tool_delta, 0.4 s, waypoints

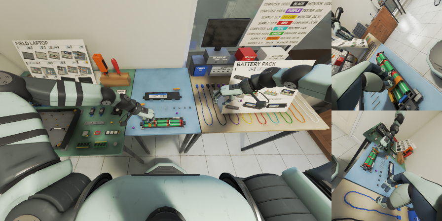R 270 443 322, -2 100 -1, -94 -2 34, 22, tips 13 22 105, 20 57 105, 5 57 105, -8 34 55. L -93 564 277, -1 100 1, -100 -1 -3, 0, tips 13 -37 104, 20 -45 105, 5 -43 105, -8 -34 54. Base. Head 0 58. Camera 608, 0 85 53, 100 0 0

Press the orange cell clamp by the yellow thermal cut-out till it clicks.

R500500500500499500501t500500500i500500500m500500500r500500500 L500499504500500500500t500494498i500502500m499503499r500500496 B500500500
